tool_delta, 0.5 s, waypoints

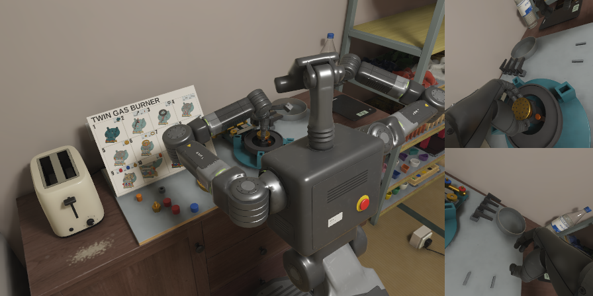R 378 679 1229, 0 100 0, -30 -1 95, 33, tips 15 23 124, 24 71 126, 7 71 125, -10 40 66, -21 40 59. L 124 737 1108, 0 100 0, -14 0 -99, 45, tips 15 -16 124, 24 -76 125, 7 -75 125, -10 -43 56, -22 -41 51. Base. Camera 847, -3 59 81, 100 5 0

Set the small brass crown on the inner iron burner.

R500500500500500501499t499500500m500500500r500500500l499500499 L500503499500500500485t501487498i499506499m500505499r500500500l500500500 B500500500
